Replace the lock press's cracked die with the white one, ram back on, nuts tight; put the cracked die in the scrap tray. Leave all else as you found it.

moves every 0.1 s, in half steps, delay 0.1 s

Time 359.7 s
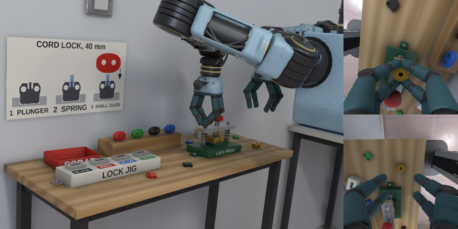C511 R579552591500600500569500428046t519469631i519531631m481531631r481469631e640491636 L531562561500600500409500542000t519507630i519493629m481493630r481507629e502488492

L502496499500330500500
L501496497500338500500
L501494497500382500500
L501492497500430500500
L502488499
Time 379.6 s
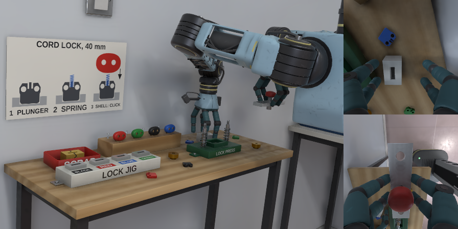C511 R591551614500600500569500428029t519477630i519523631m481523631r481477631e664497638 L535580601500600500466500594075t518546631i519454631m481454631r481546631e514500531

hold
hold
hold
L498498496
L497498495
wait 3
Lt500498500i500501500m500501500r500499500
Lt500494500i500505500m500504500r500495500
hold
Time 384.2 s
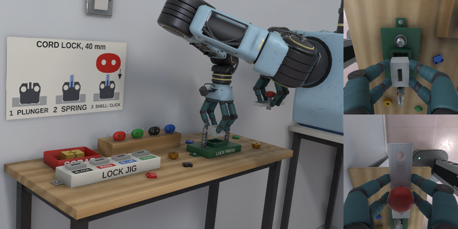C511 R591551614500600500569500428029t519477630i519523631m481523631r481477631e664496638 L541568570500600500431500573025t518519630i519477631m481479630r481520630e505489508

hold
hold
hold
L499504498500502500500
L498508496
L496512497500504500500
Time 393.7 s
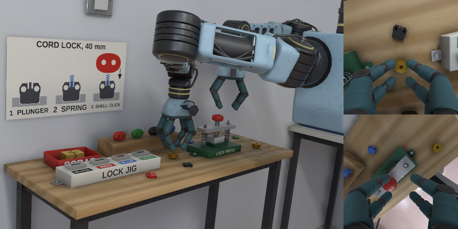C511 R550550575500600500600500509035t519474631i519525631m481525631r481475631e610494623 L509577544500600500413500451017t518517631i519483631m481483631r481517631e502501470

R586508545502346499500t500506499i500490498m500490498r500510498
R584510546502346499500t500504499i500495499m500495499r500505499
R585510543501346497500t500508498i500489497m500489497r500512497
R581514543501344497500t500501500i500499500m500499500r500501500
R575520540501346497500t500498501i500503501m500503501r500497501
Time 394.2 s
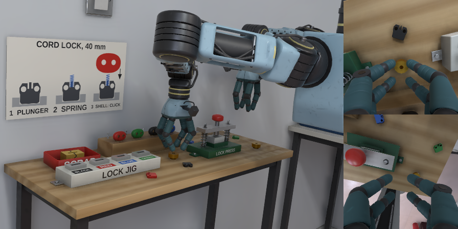C511 R566552584499600500544500590022t519480630i519518630m481518630r481482630e624498633 L509577544501600500413501451017t518517631i519483631m481483631r481517631e502501470

R563532534500346500500t500498502i500505502m500505502
R552544526500346500500t500499501i500502501m500502501r500498501e555530518
R537558518500344500500t500502500i500497500m500497500r500504500
R523572511502344499500t500509497i500486496m500486496r500515496
R513582505502346499500t500505499i500494499m500495499r500506499
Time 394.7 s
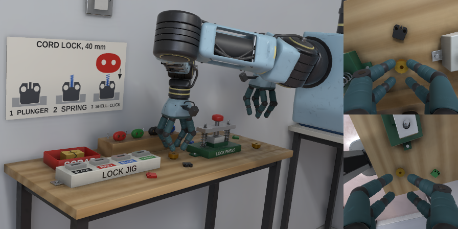C511 R577558590499600500445499584023t519479631i519519630m481519630r481482631e637504638 L509577544500600500413500451017t518517631i519483631m481483631r481517631e502501470

R507586501502350499500t500512496i500484494m500485494r500515494
R504578500502366499500t500498501i500503501m500502501r500497501
R502566499500388500500t500496502i500508503m500507503r500492503
R502546499500422500500t500494503
R502526499500454500500i500506502
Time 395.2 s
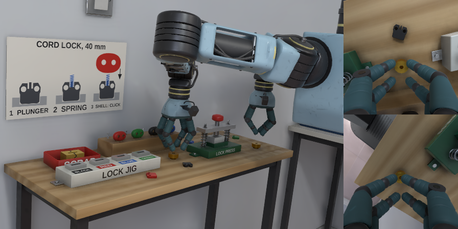C511 R578574591500600500400500505009t519485630i519511629m481511629r481489629e638512638 L509577544500600500413500451017t518517631i519483631m481483631r481517631e502501470

hold
hold
hold
hold
L502500499t500499500i500501500m500501500r500499500
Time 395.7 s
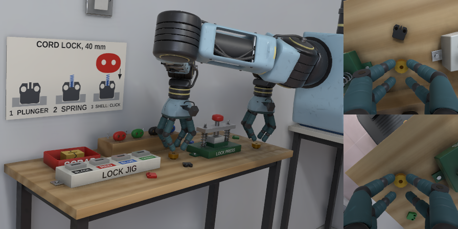C511 R578577591500600500401500484018t519483631i519517631m481517631r481483631e638513638 L509577544500600500413500451017t518517631i519483631m481483631r481517631e502501470

L502510499
L501522497
L501530497t500495498i500507498m500507498r500493498
L501534497t500499500i500501500m500501500r500499500
L502524499t500495499i500507498m500506498r500493498
Lt500501501i500498501m500499501r500502501
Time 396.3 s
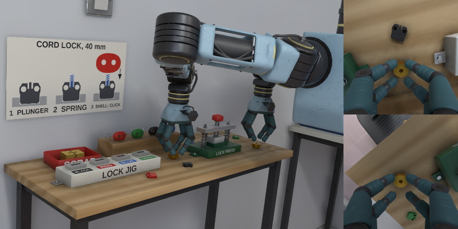C511 R578577591500600500401500485018t519483631i519517631m481517631r481483631e638513638 L509582543501600500413500451011t518514631i519487630m481487630r481513630e502503471

hold
Lm500497501
L502500499t500501500
Lm500499500
hold
hold
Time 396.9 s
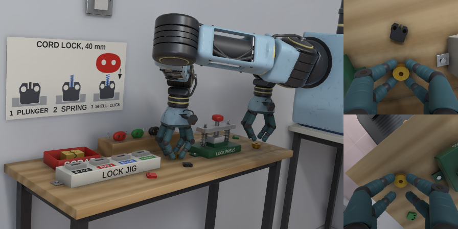C511 R578577591500600500401500485018t519483631i519517631m481517631r481483631e638513638 L509583543500600500413500451013t518515631i519486631m481485631r481515631e502503471

hold
hold
L500500500
hold
hold
L502498499
hold
hold
L502500499t500495500i500505500m500505500r500495500
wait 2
Lt500498498i500504498m500504498r500496498
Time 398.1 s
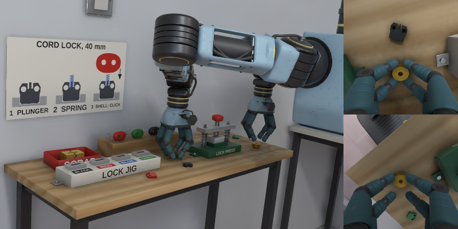C511 R578577591500600500401500485018t519483631i519517631m481517631r481483631e638513638 L509583543500600500413500451006t518511631i519489631m481489631r481511631e502503471

Lt500495497i500509496m500508496r500492496
Lr500492496
Li500506497m500505497r500494497
Lt500497499i500504498m500503499r500497499
L502496499
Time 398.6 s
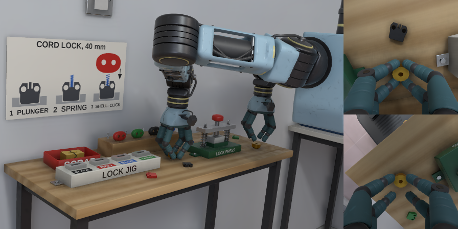C511 R578577591500600500401500485018t519483631i519517631m481517631r481483631e638513638 L508583543500600500413500451003t519510630i519491630m481490630r481509630e502503471

L502478499
L502456499
L503420501
L505392502
L515372508i500505498m500505498r500495498
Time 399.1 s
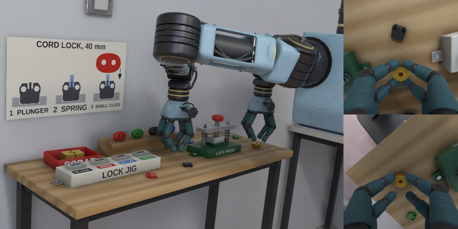C511 R578577591500600500401500485018t519483631i519517631m481517631r481483631e638513638 L508576543500600500413500451003t519510630i519490630m481490630r481509630e502502470

L531368518t500496499i500506498m500506498
L560394542i500507497m500507497r500494497
L586426563
L604460579498500501500t500496498r500493497e492446608
L608482581e497448614
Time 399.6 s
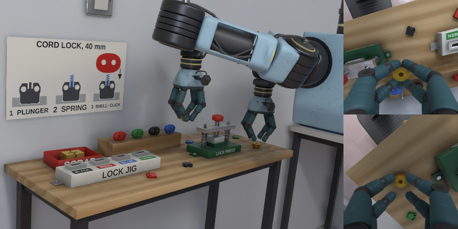C511 R578577591500600500401500485018t519483631i519517631m481517631r481483631e638513638 L517555550500600500413500451000t519509630i519493629m481492629r481508629e502495473

L589504566
L564520545
L537522522
hold
hold
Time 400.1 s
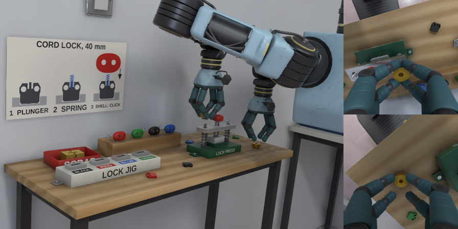C511 R579577591500600500401500485018t519483631i519517631m481517631r481483631e638513638 L531557561499600499413499451000t519508629i519493629m481492629r481507629e502489491

Lt499500500i500502499m500502499r500498499
hold
hold
L502502499500496500500
L502506499500490500500
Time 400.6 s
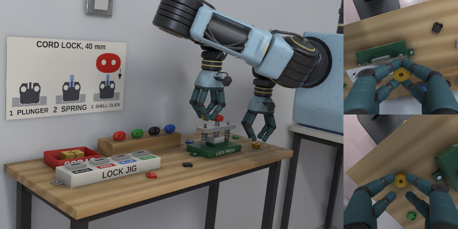C511 R579577591500600500401500485018t519483631i519517631m481517631r481483631e638513638 L531557561500600500413500451000t519509629i519493629m481492629r481508629e502489491

L502510499500482500500
L503514501500478500500
L503514501500476500500
L503514501500476500500
L502514499500476500500
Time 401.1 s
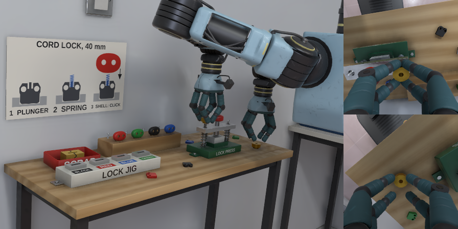C511 R579577591500600500401500485018t519483631i519517631m481517631r481483631e638513638 L531560561500600499420500440000t519509629i519493629m481492629r481508629e502490492

L501514497500476500500
L501510497501482502500t500498500i500503499m500503499r500496499
L502506499t500498499i500504498m500504498r500495498
L502502499t500497499i500505498m500505498r500494498
Lt500496499i500506498m500506498r500494498
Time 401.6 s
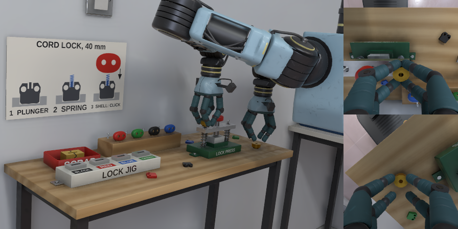C511 R579577591500600500401500485018t519483631i519517631m481517631r481483631e638513638 L531562561500600500427499431000t519508630i519493629m481492629r481507629e502490493

hold
hold
L502500499500548500500
L502500499499598498500
L501502497499640498500e497510499
L501502497499658498500
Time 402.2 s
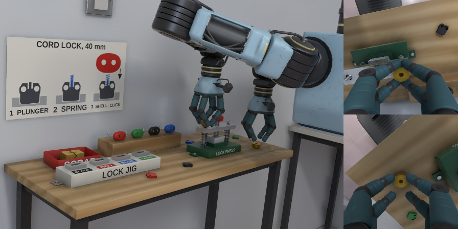C511 R579577591500600500401500485018t519483631i519517631m481517631r481483631e638513638 L531562561500600500412500453000t519507630i519493629m481493629r481507630e502491493

L502502499500664500500
L502502499500666500500
L500502500500668500500e496514500
L500500500500668500500
L500500500500668500500e498508501
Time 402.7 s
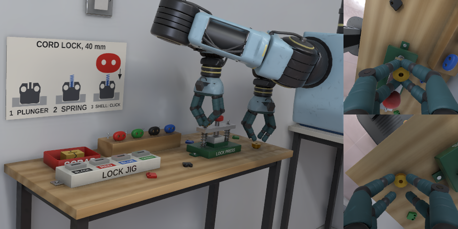C511 R579577591500600500401500485018t519483631i519517631m481517631r481483631e638513638 L531562561500600500417500556000t519507630i519493630m481493629r481507630e501493492

L500500500500668500500
L500502500500668500500
L502502499500668500500e497508499
L502502499500666500500
L502500499500666500500
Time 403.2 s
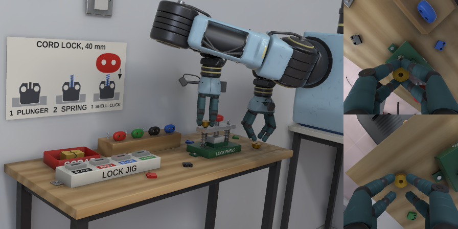C511 R579577591500600500401500485018t519483631i519517631m481517631r481483631e638513638 L531562561500600500525500597000t519507630i519493630m481493629r481507630e500495492

L502500499500666500500
L502502499500668500500e499510503
L502502499500668500500
L502502499500668500500
L502500499499666498500e499508503
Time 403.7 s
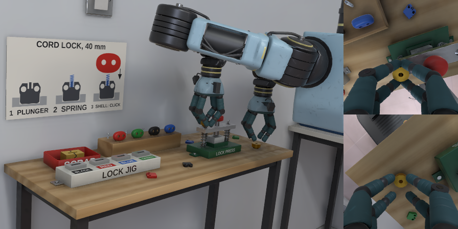C511 R579577591500600500401500485018t519483631i519517631m481517631r481483631e638513638 L531562561499600500595501532000t519507630i519493630m481493629r481507630e500497492

L502502499499666498500
L502502499499666498500
L502502499500668500500e499508503
L502502499500668500500
L502502499500668500500
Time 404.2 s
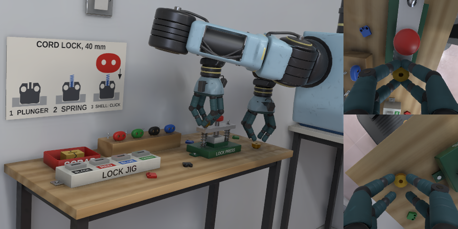C511 R579577591500600500401500485018t519483631i519517631m481517631r481483631e638513638 L531562561500600500571500429000t519507630i519493630m481493629r481507630e500498492

L502500499500666500500e500502500
L502500499500658500500i500507497r500493497
L502500499500618500500t499499500i500504499m500503499r500496499
L502498499t499504501i500498501m500497501r500502501
Lt499507501i500494501m500493501r500506501
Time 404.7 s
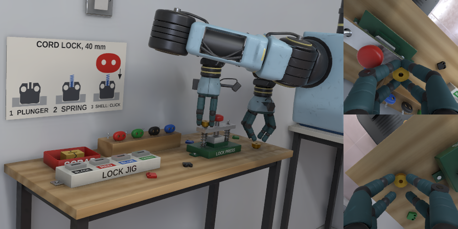C511 R579577591500600500401500485018t519483631i519517631m481517631r481483631e638513638 L531562561500600500479500402000t519507630i519493630m481493629r481507630e500499492

Li500493501m500493502r500507501
Lt500506501i500493501m500493502r500507501
Lm500494502
Lt500501500m500498500r500501500
Lt500499500
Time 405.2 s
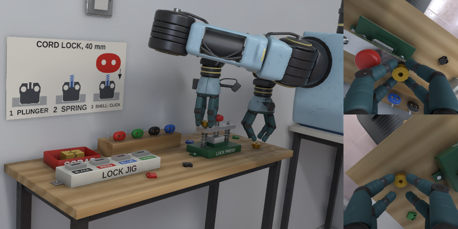C511 R578577591500600500401500485018t519483631i519517631m481517631r481483631e638513638 L531562561500600500472500404012t519515631i519487631m481484632r481515631e500499491

L503498501500492500500m500501500r500499500
L503494501500450500500m500501500
L503488501500402500500i500497501
L502486499500364500500e503486501
L502486499500344500500i500499501
L502490499500336500500i500501500
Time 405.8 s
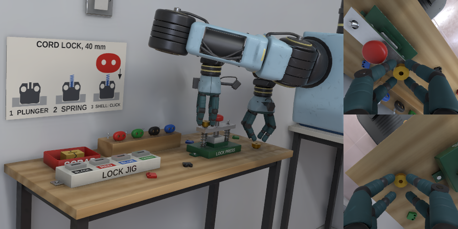C511 R578577591500600500401500485018t519483631i519517631m481517631r481483631e638513638 L531561561500600500510500400013t519514631i519485631m481485631r481514631e500499492

L502494499500334500500
L502498499500332500500e503492505
L501500497500332500500
L501500497500332500500e503488501
L504498498500332500500
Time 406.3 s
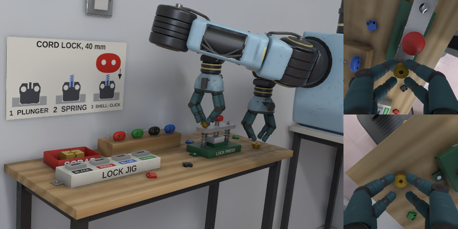C511 R579577591500600500401500485018t519483631i519517631m481517631r481483631e638513638 L531560561500600500593500464012t519514631i519485632m481485631r481514631e500497492

L502498499500332500500
L502498499500332500500e504488503
L502500499500332500500
L502498499501332502500
L502498499498332501500e503484501
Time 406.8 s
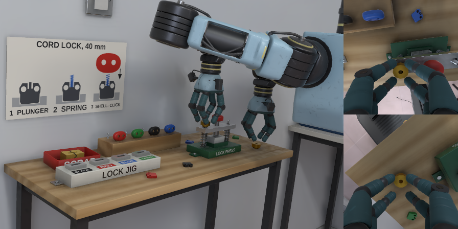C511 R579577591500600500401500485018t519483631i519517631m481517631r481483631e638513638 L531560561500600500573500568012t519514631i519485631m481486631r481514631e501495491

L502498499498332501500
L502500499500332500500
L504500498500332500500
L504500498500332500500e504488503
L502498499500332500500
